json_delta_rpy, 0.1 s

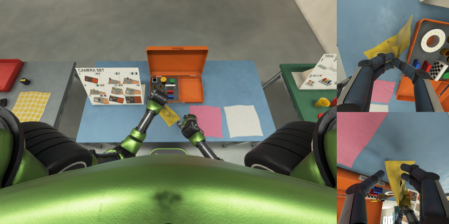R 360 -98 83, 29 31 -91, -72 69 0, 35, tips 0 -27 145, 12 25 147, -12 25 146. L 464 49 137, -1 -1 -100, 100 6 -1, 0, tips 0 7 143, 12 -5 145, -12 -6 145. Base. Head 0 69. Camera 88 -1 953, 36 0 -93, 0 -100 0

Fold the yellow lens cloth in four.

{"right": {"position": {"x": 0.9, "y": -0.2, "z": -0.4}, "rotation": {"roll": 0.0, "pitch": -0.5, "yaw": -0.1}, "grip": 0.39}, "left": {"position": {"x": -0.8, "y": 0.4, "z": 9.6}, "rotation": {"roll": 0.0, "pitch": -1.0, "yaw": -0.1}}}
